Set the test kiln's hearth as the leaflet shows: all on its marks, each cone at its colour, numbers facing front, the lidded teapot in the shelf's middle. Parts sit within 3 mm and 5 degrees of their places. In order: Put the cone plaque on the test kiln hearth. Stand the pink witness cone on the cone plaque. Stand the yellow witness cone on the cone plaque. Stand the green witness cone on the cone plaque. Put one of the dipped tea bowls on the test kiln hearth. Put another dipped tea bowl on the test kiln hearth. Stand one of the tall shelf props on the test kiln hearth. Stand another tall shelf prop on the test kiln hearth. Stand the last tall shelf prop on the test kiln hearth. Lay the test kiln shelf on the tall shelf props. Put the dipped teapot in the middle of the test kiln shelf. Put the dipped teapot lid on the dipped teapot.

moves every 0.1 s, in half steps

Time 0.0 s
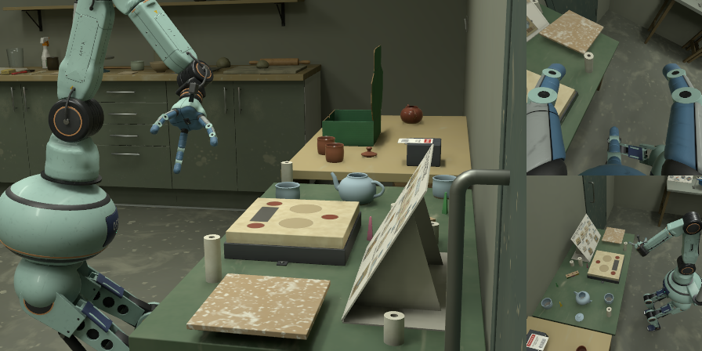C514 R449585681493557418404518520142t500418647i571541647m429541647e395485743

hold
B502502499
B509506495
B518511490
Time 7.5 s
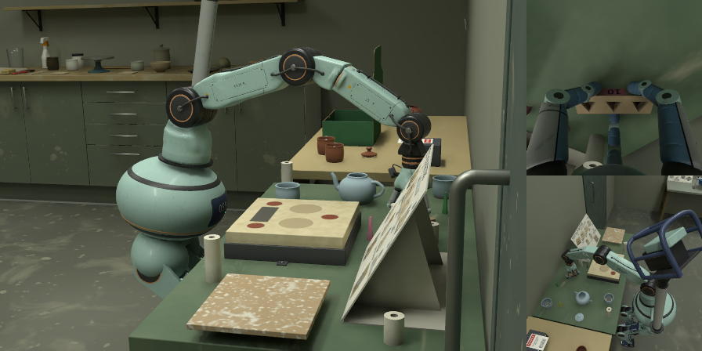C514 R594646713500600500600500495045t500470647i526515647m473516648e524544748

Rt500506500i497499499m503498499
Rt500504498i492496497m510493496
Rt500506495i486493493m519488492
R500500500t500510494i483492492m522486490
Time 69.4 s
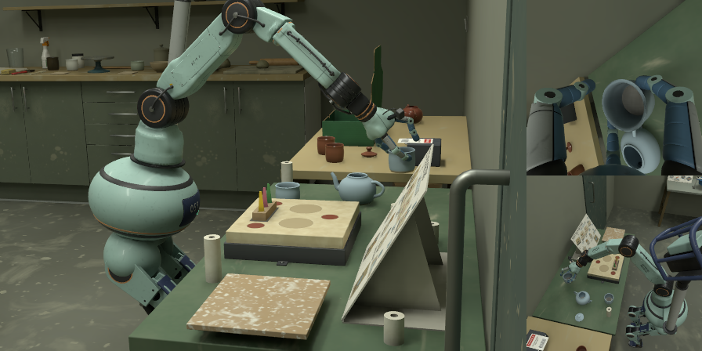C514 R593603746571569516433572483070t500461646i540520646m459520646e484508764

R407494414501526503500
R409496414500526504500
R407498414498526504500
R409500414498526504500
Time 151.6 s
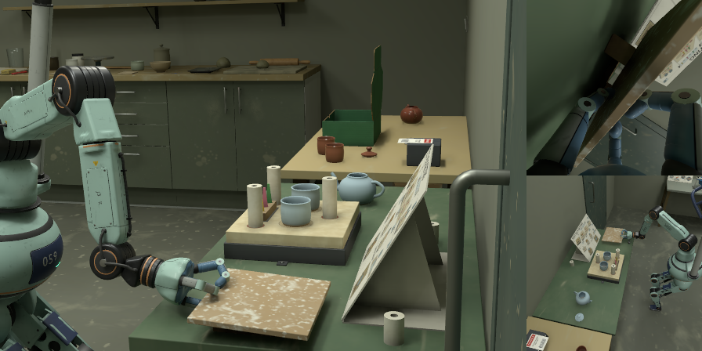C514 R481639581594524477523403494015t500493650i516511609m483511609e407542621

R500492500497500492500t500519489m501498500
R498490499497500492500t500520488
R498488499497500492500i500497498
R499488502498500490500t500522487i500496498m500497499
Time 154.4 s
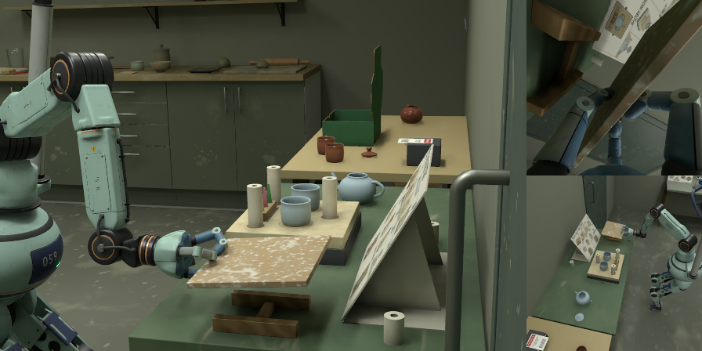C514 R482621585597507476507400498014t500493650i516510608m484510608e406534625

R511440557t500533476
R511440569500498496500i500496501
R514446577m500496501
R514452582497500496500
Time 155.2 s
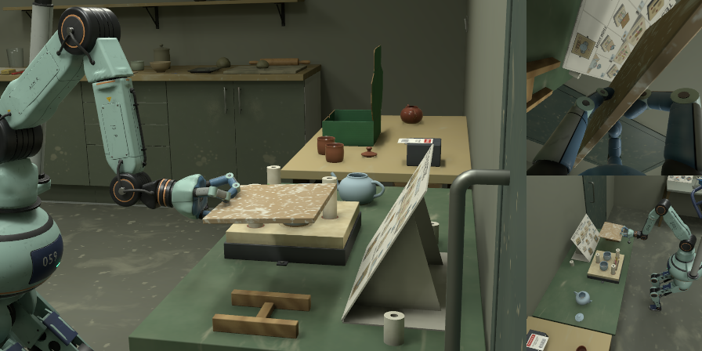C514 R487601618597509476509400498015t500492650i516510608m484510608e406512650

R516472591
R514474591
R516476591497498496500i501495500m499496501
R516478591499498497500
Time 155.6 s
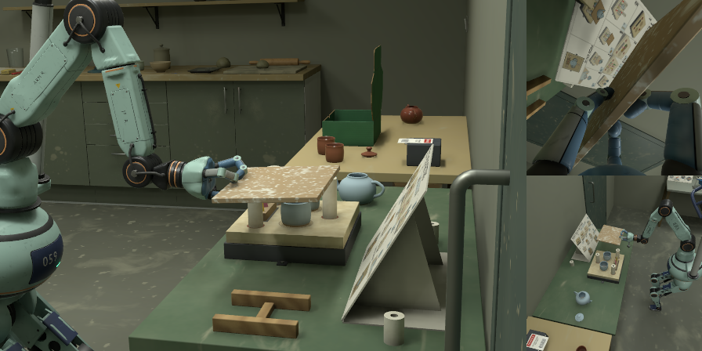C514 R491597639597510476510400498015t500492650i516510609m484509608e406507663

R515482593
R515484593i502495500
R516486591
R516488591499500497500m498496501
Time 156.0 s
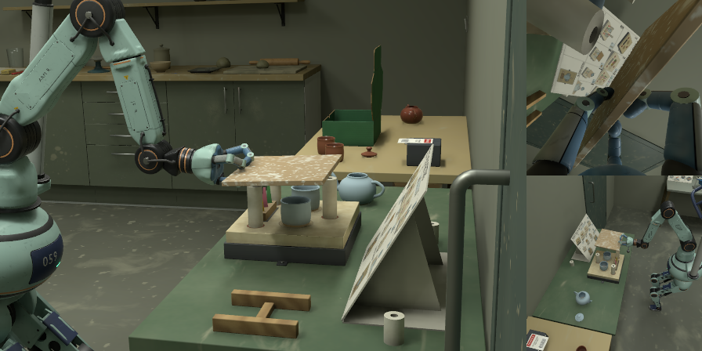C514 R494594659596510476510401497015t500492650i516510609m484509608e406505674

R515490593
R515494593
R515498589t500533477
R513502583
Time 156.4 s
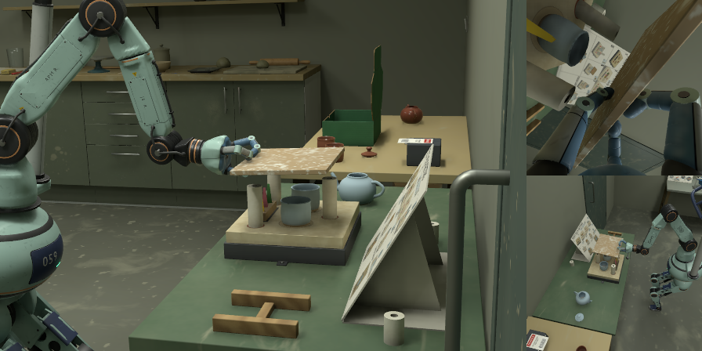C514 R497594679596512476511401497015t500492650i516510608m484509608e407505685

R510506573
R508510563
R505514550
R505514539499500497500
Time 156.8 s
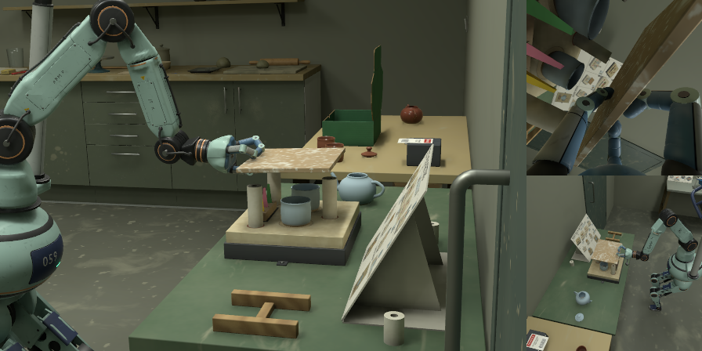C514 R499597693596511476511401497015t500492651i516509608m484510608e410509693

R503512524m498496501
R501508516
R500506509
R500504504m498496501
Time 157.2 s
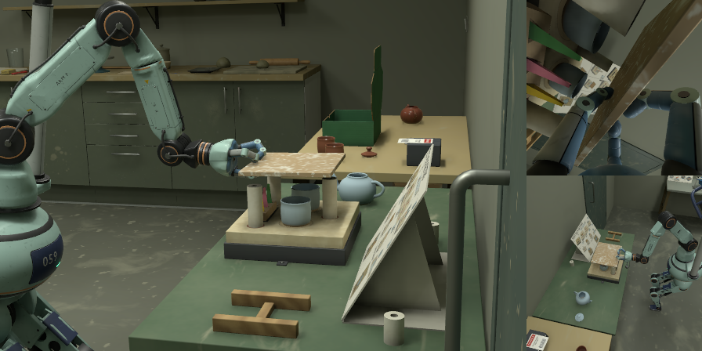C514 R500600697596513476512401497015t500491651i517509609m483510608e411511696

Rt500534476i502495499
hold
hold
hold
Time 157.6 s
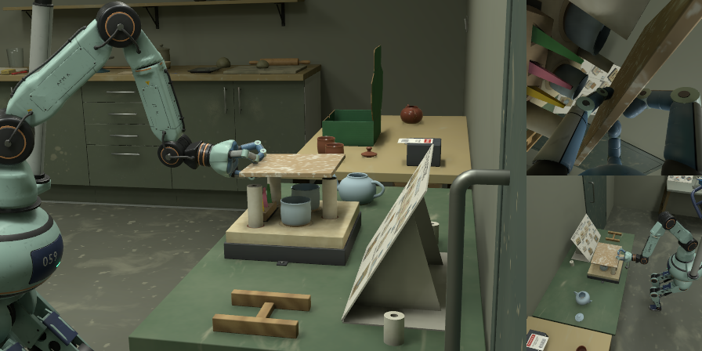C514 R500601698596513476512401497015t500491651i517509608m483510608e412511696

Ri502496500
hold
Ri501496500
hold
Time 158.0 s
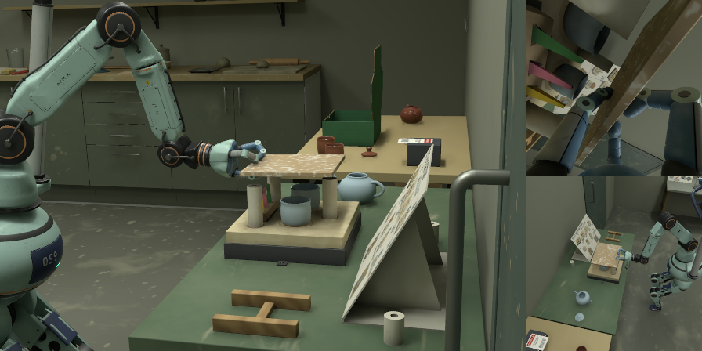C514 R500601698596513476512401497016t500491651i517509608m483510609e412511696

Rt500534475i501496500
R498496499
R499500497i501497500
R499502497m499495500
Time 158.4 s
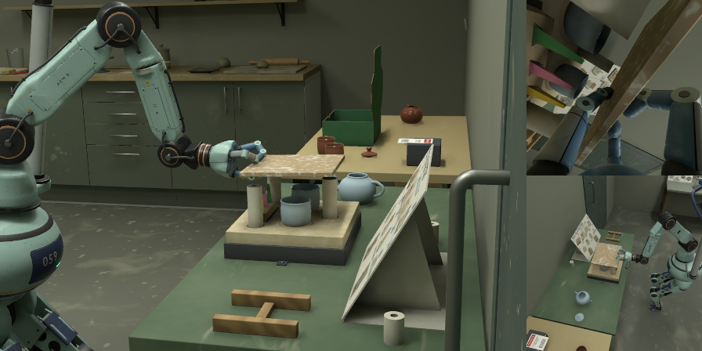C514 R500601697596513476512401497016t500492650i517509608m483510608e412512696

R500504496500500496500
R499508493
R499510493499502497500i500497500
R500508496
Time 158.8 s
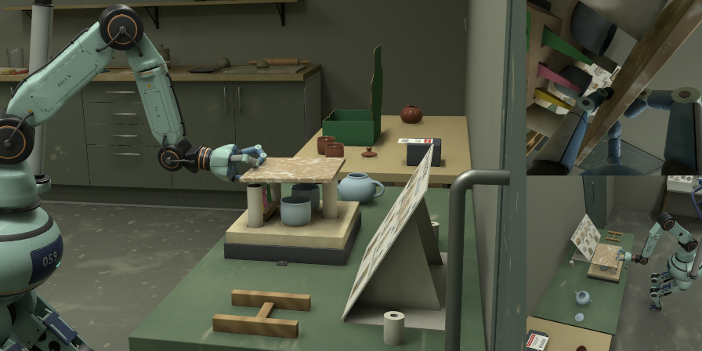C514 R500604696596514475513401497016t500492650i517510608m483510608e413513696

R499506497499502497500
R499504497500500500500
R501504498501500503500
R501502498503500506500
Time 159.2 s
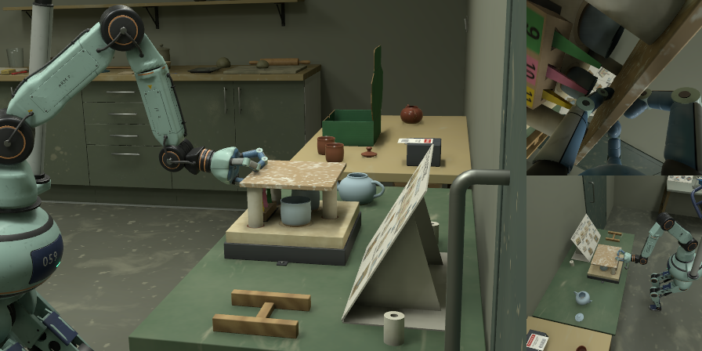C514 R500606696595517475517402496015t500492650i517510608m483510608e414513696

R503502499503500511500
R501502498503500515500
R501502498506500519500t500529479i500497502
R501502498506500519500t500528479m500496502
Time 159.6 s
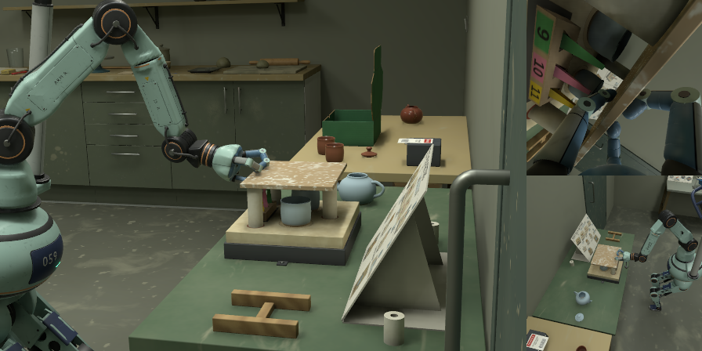C514 R501607695592531476530405492012t500497648i517509607m483509606e410509694

R500502500506500519500t500528479
R500502500506500519500t500527479m500497503
R500502500505500516500t500526480i501498503
R500502500503500515500t500524481i501498504m500498504
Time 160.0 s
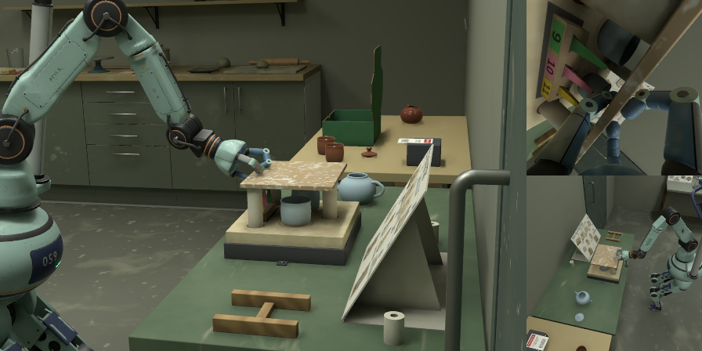C514 R501608695586546477545411488010t500502646i516509606m483508606e406505692

R500502500503500515500t500523482
R500500500503500511500i501499505m499498505
R500498500504500509500t500520484i502499505m499499505
R502498501503500506500t500519485m499499506
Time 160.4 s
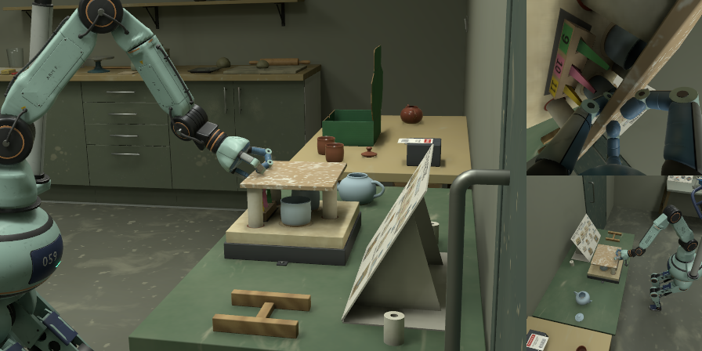C514 R501609695580557479555418485011t500505645i516508607m484508606e403502690

R501498503501500503500t500518486i502500505m498500506
R501498503499500502500t500517486
R501498503500500500500t500516487
Rt500515488i502500504m498500505
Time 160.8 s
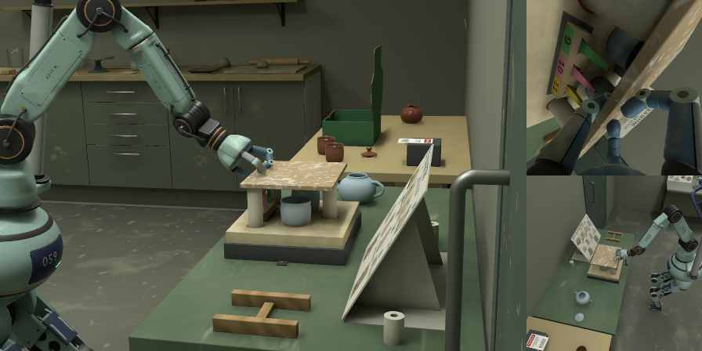C514 R501609696578559480557419484012t500505644i516509609m484509608e403502690

R500498500
Rt500514489
Rt500513490i502500503m498500504
Rt500512491m497500504
Rt500511491
Rt500510492
Rt500510493m498500503
Rt500509493i501500502
Rt500509494i501500501m499499502
Rt500508494m499499501
hold
Rt500507495i500499500
Rt500506496m499499500
hold
Rt500505496i500499499m500499500
Rt500504497m500499500
hold
Rt500504498i499500499m500499499
Rt500503498
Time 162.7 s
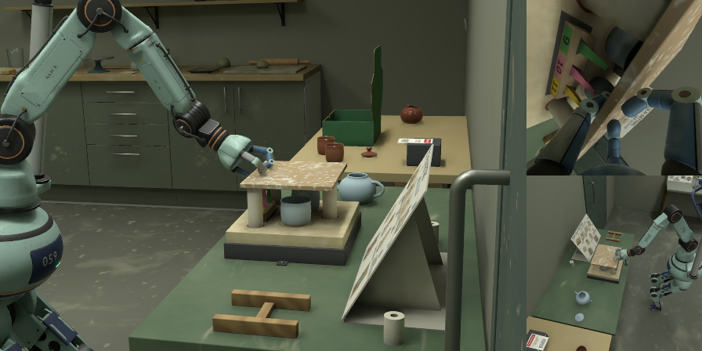C514 R501609696578559480557419485012t500503645i517509608m483509609e403502690

Rm501499499
Rt500502499
Rt500501499
Rt500501500
Rt500501500
Rt500501500m500501500
Rt500500499
Rt500499500
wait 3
Rt500499501
hold
hold
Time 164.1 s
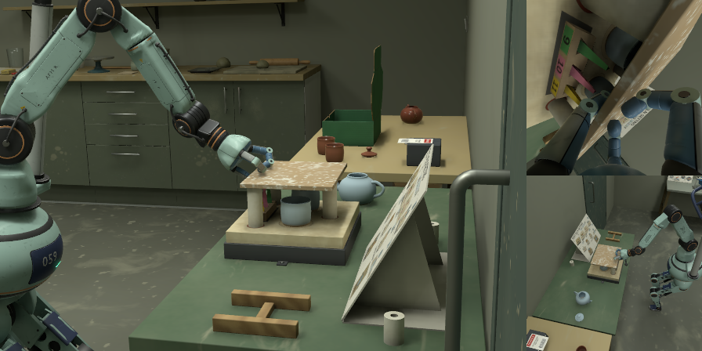C514 R501609696579558480556419485010t500500647i517509608m483510609e403502690

R497500501
R497502501
R495502502499500502500
R492500503501500503500
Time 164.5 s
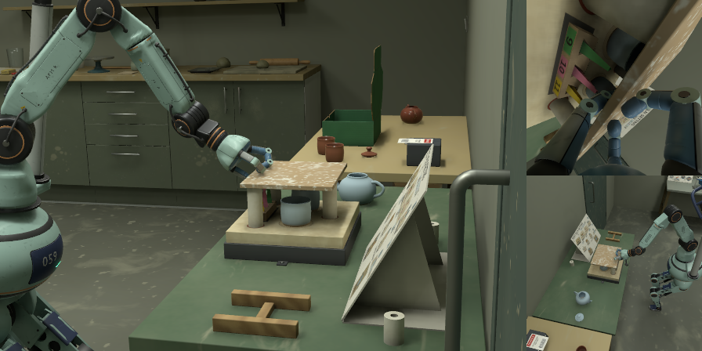C514 R500609696578559480557419485010t500500647i517509608m483510609e403502690

R490500502501500503500
R493500501501500503500
R497500501
hold
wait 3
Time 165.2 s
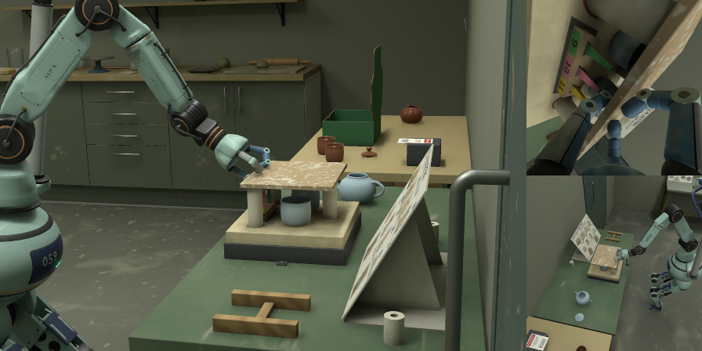C514 R499609696577560480558420484010t500500647i517509608m483510609e402501690

R495500502
R487500502
R474498507
R458498512
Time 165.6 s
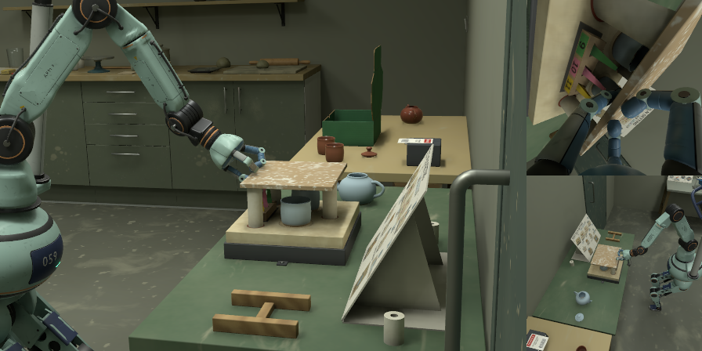C514 R495609697577560480558420484010t500500647i517509608m483510609e400500690

R447496515
R442490517
R451472513
R461450509
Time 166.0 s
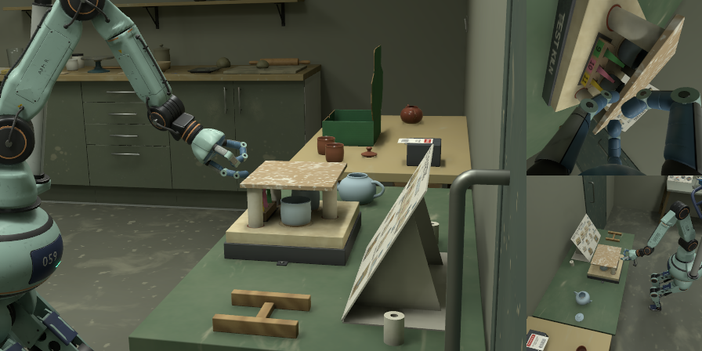C514 R483604700578560480558420484010t500500647i517509608m483510609e393495691

R472430506
R479418505
R484414505
R487416504
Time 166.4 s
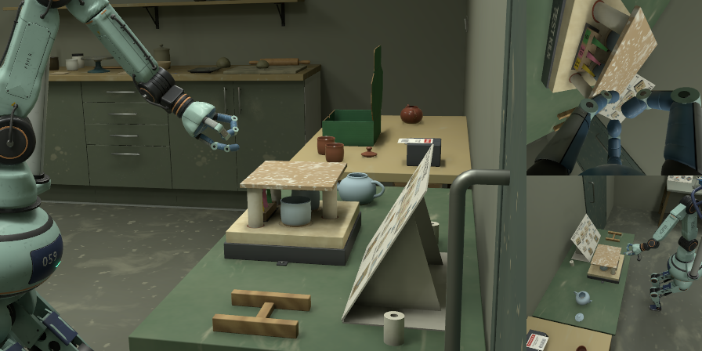C514 R478586701578560480558420484010t500500647i517509608m483510608e377487686

R489434503
R492454503
R496476503
R499492502
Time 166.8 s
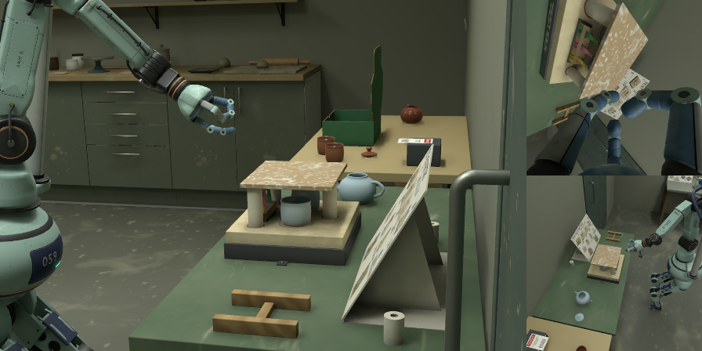C514 R477578702577560480558420484010t500500647i517509608m483510609e369484683

hold
hold
Rt500499500i500500501
Rt500488504i503502511m497502511
Rt500461509i517510531m483510531
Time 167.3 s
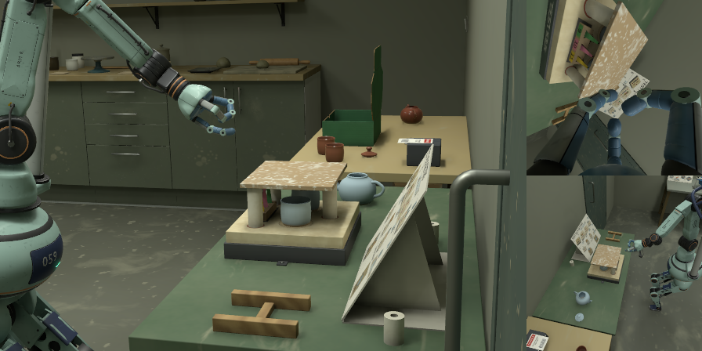C514 R477578702577560480558420484017t500493649i518510615m482511615e369484683

Rt500439505i540523537m460523537
Rt500436496i548528525m452527525
Ri534520509m466519509
Rt500477493i519511499m481511499
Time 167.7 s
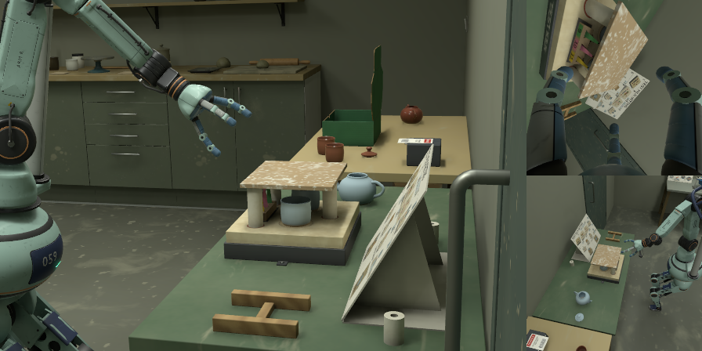C514 R477578702577560480558420484136t500424649i566538648m434538648e369484683

hold
hold
R501490498
R501480498
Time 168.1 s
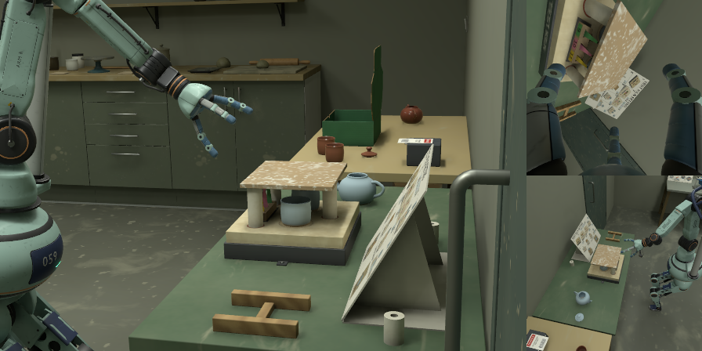C514 R477576702577560480558420484142t500418647i571541647m430541647e369484682

R500468500
R499462502
R500466500
R500474500
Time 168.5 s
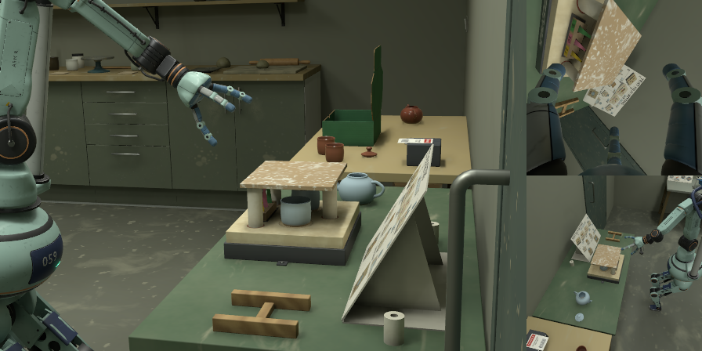C514 R477569702577560480558420484142t500418647i571541647m430541647e364483681

R500486500
hold
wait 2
B501501500
B502504500
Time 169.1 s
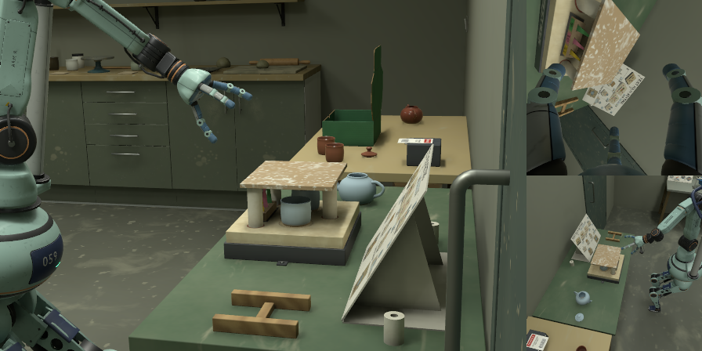C514 R477568702577560480558420484142t500418647i571541647m430541647e364483680

B505509500
B508514499
B510519499
B512523499
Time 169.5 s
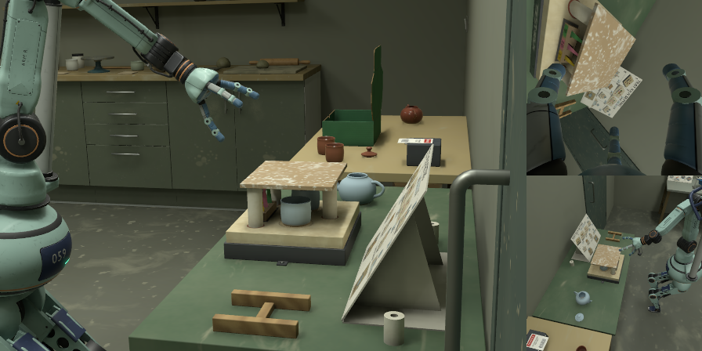C514 R482568707577560480558420484142t500418647i571541647m430541647e368483685

B514526500
B516528499
B518531499
B519534499
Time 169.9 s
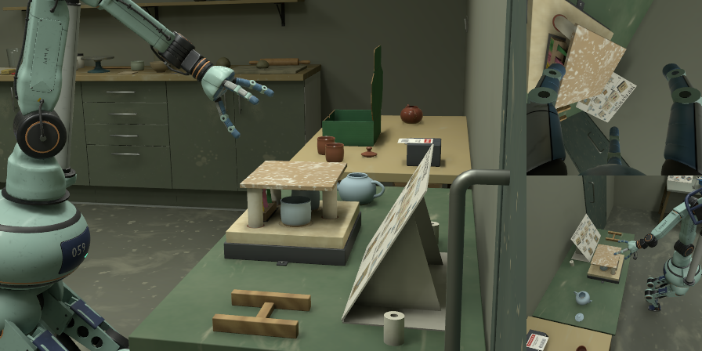C514 R492568718577560480558420484142t500418647i571541647m430541647e377483695

B519536499
B520537499
B521537499
B520536499
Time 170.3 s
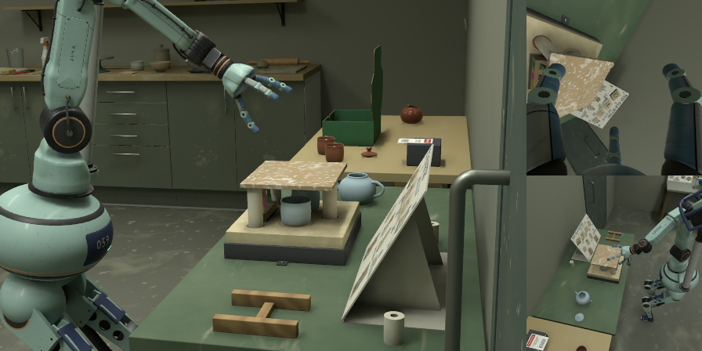C514 R505568732577560479558420484142t500418647i571541647m430541647e390483709

B520535499
B519534499
B517532499
B516530499
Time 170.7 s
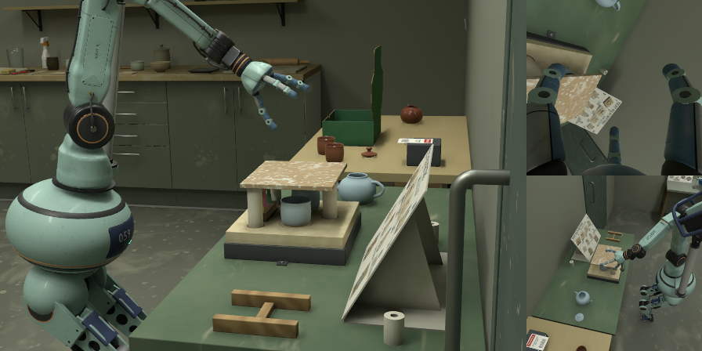C514 R517568744577560479558420484142t500418647i571541647m430541647e401483722

B515527499
B513523499
B511519499
B508515499
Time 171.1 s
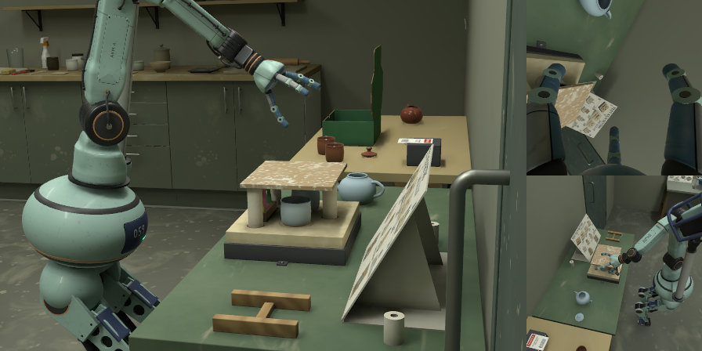C514 R524568751577560479558420484142t500418647i571541647m430541647e410483730

B505510500
B503505500
hold
hold
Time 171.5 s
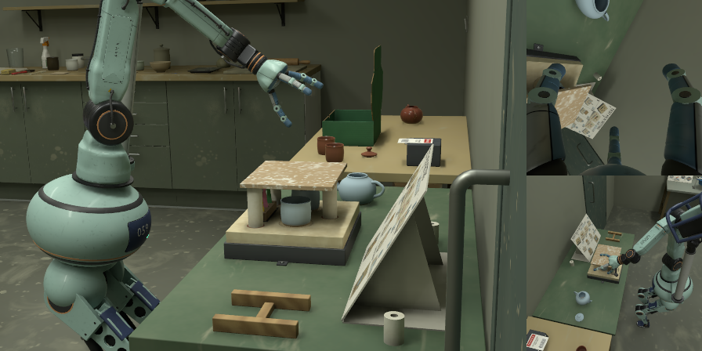C514 R526568753577560479558420483142t500418647i571541647m430541647e412483733

hold
hold
hold
hold
R513492505505496496500t500503501i497498501m503498501
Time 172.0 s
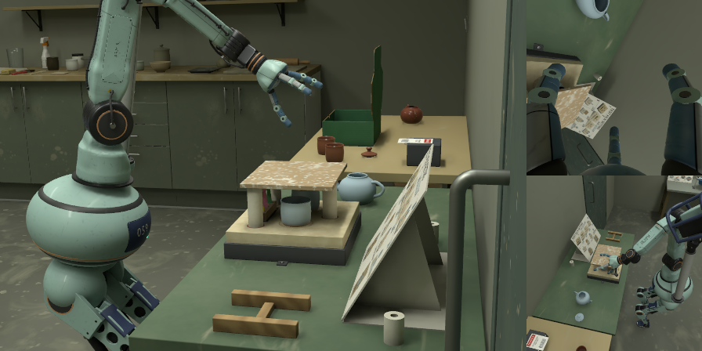C514 R526568753577560479558420483142t500418647i571541647m430541647e412483733

R528486510510492489500t500513504i484491505m517490505
R549496519515484488500t500504501i494497502m506497502
R567512528522478491500t500514503i481489504m519489504
R573546529526472507500t500499499i501500499m499500499
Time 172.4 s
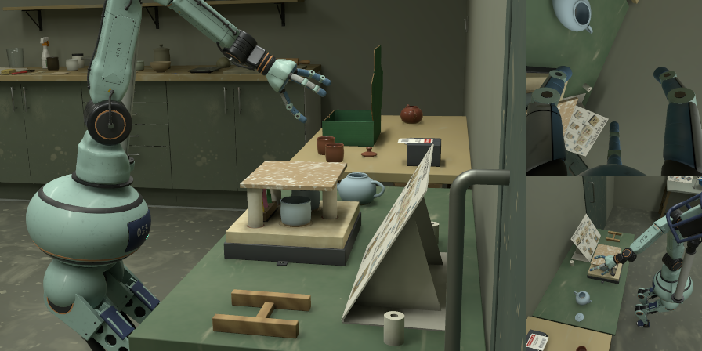C514 R536567757583556494554418480124t500427649i559534650m441534650e417484734

R573574529526468520500t500509501i487493501m513492501
R572588531527466530500t500491496i513507495m487507495
R567592528527464534500t500492497i512507496
R557590525520466540500m486508496
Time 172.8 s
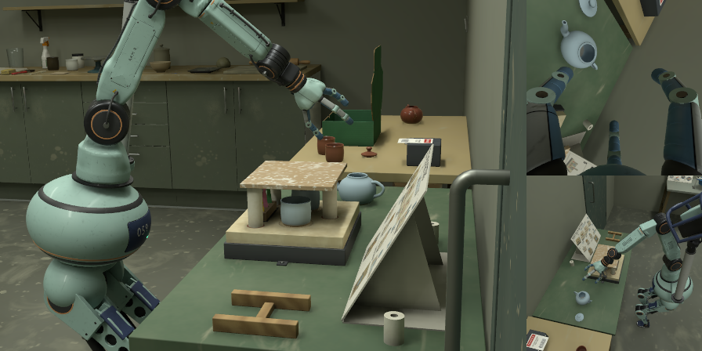C514 R549584764570568522571432480122t500428648i558534650m442533649e438493736

R544586520510472541500
R532590517498478542500
R526588511489484542500
R520580506484492535500
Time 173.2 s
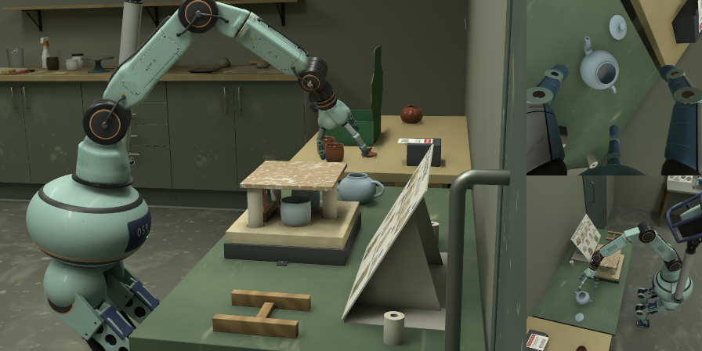C514 R557604769540584535591459493140t500422647i567539647m433539647e459509737

R514566503483496525500
R507546504485498515500
R504528502491500509500
R502512501
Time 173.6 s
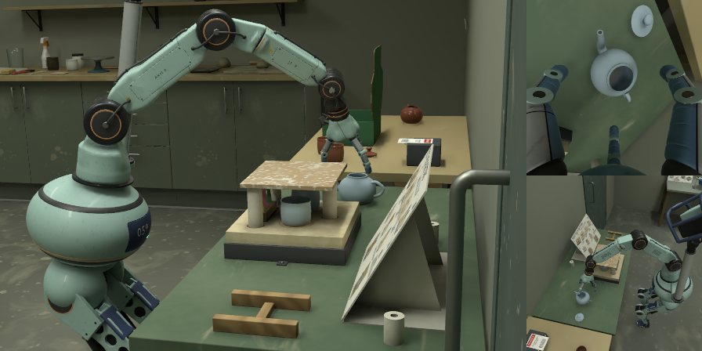C514 R559617769523594525597476500140t500422647i567539647m433539647e468519740

hold
hold
R503508504t500504500i497498500m503498500
R505520507t500509502i491495503m510495503
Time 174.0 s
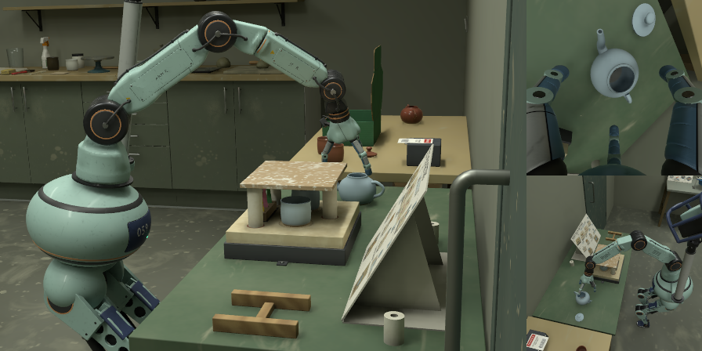C514 R559618769523594525597476500138t500423647i567538647m433538647e468519741

R507532513498500499500t500503500i497499500m503499500
R508542515t500508501i490494502m511494502
R511548514t500498499i503502499m498501499
R511550513t500506501i491495501m509494501
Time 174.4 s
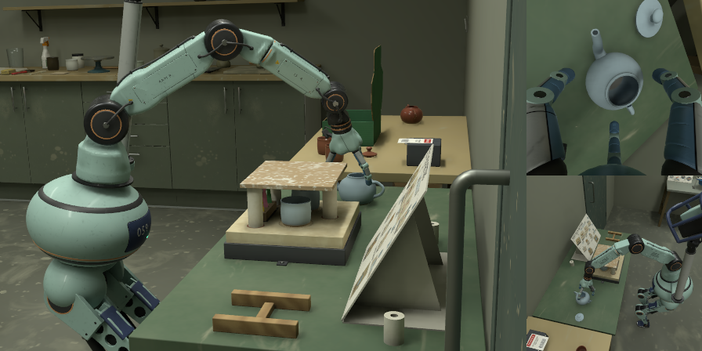C514 R562628773524594524597476500123t500429647i560535648m441534648e472525743

R511548513t500496499i505503498m494503498
R510544512
R509536509t500495499
R507530508
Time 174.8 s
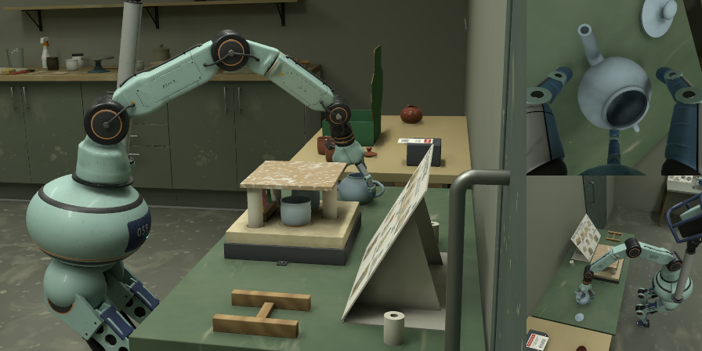C514 R564637775524594524597476500130t500427647i563537647m437536647e476532744

R505524507
R504518505
R504510502
R501508503
